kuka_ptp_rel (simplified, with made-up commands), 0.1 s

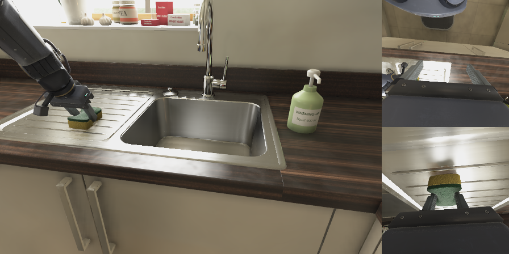R joints -29 40 -16 95 -38 27 44, 592 -92 929, 51 1 -86, -1 100 0, 43. L joints -51 5 -17 85 -15 101 32, 339 133 1191, 0 0 -100, 0 100 0, 110. Torso joints 479. Camera 2 -543 1232, 87 17 -46, 19 -98 0

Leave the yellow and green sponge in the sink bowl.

R: PTP_REL {A1 1.88, A2 -1.06, A3 0.45, A4 0.51, A5 0.21, A6 -0.37, A7 -1.89}
R: GRIP(40.7)
